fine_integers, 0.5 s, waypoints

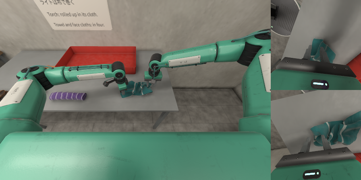R 541 -115 95, -1 0 -100, 0 100 0, 39. L 500 94 76, 0 1 -100, 94 35 1, 30. Base. Head 0 55. Camera 128 0 626, 57 0 -82, 0 -100 0
54112,-11518,9466,27,-31335,6,3901,49986,9379,7568,-17887,-25821,-109,2950,0,0,0,-2,9597

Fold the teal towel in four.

53497,-11639,6709,10,-31334,-4,4601,49806,9197,4810,-18509,-25495,-216,2950,4,-10,-1,7,9594
